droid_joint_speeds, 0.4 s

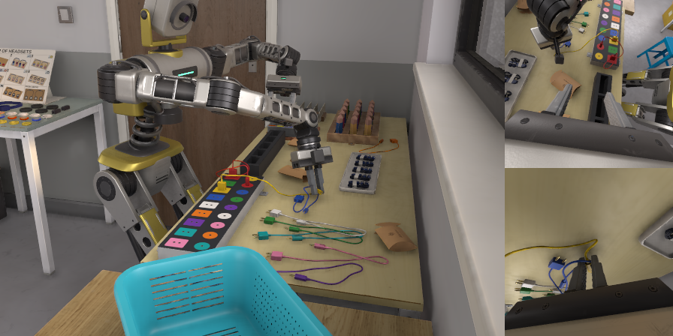R joints 87 -14 -114 55 -103 77 -70, 526 59 773, 34 -24 -91, 58 82 0, 11. L joints 73 98 -70 134 -57 59 -46, 310 231 949, 17 -65 -74, -97 -26 0, 60. Torso joints 331. Base. Camera 1025 -1172 1320, -47 81 -34, 86 50 0

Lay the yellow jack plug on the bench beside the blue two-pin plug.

[-0.02, -0.01, -0.03, 0.00, -0.03, -0.03, 0.01, 1.00, 0.00, 0.00, 0.00, 0.00, 0.00, 0.00, 0.00, 0.45, 0.000, 0.000, 0.000, 0.000]
